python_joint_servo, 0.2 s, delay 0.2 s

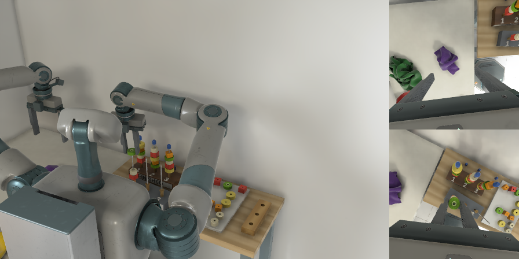R joints 104 -5 -84 89 -86 93 -99, 529 181 193, 17 4 -98, 23 -97 0, 35. L joints -8 117 16 112 117 -86 27, 446 495 229, 0 0 -100, 0 -100 0, 128. Torso joints 612. Base. Camera -693 -616 1090, 80 35 -49, 40 -91 1
right.servo_j([1.820, -0.091, -1.469, 1.546, -1.502, 1.628, -1.722])
right.gripper.move(0.035)
left.servo_j([-0.140, 2.034, 0.273, 1.961, 2.037, -1.498, 0.471])
left.gripper.move(0.128)
torso.move(0.612)
base.move(0.000, 0.000, 0.000)

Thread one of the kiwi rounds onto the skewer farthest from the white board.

right.servo_j([1.735, -0.087, -1.542, 1.598, -1.585, 1.562, -1.683])
right.gripper.move(0.033)
